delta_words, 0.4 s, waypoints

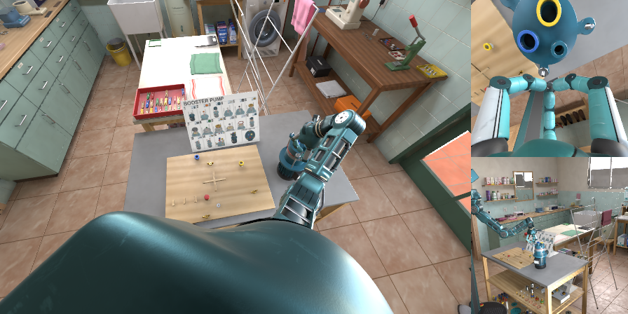R 276 612 409, 0 100 0, 66 0 -75, 14, tips 0 -15 136, 13 8 136, -14 8 136. Base. Head 34 57. Camera 900, 0 84 54, 100 0 0

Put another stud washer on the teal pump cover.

R right 68 down 2 away 52 cw 13 close 14t500503498i496497497m504498498 B500500500
